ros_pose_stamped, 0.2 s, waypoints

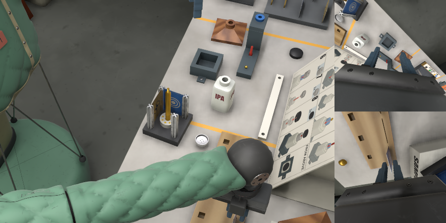R 882 -298 899, 0 0 -100, 100 -2 0, 17. L 643 184 1041, 0 0 -100, -44 90 0, 56. Camera 886 -811 1873, -19 59 -78, 95 31 0
right_pose: {position: {x: 0.8821, y: -0.2980, z: 0.8990}, orientation: {x: 0.714, y: 0.700, z: -0.001, w: 0.002}}
right_gripper: {position: 0.0170}
left_pose: {position: {x: 0.6429, y: 0.1839, z: 1.0414}, orientation: {x: -0.224, y: 0.974, z: -0.001, w: 0.002}}
left_gripper: {position: 0.0563}

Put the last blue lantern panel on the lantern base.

right_pose: {position: {x: 0.8820, y: -0.2978, z: 0.8880}, orientation: {x: 0.713, y: 0.701, z: -0.001, w: 0.002}}
left_pose: {position: {x: 0.6429, y: 0.1839, z: 1.0413}, orientation: {x: -0.224, y: 0.975, z: -0.001, w: 0.002}}
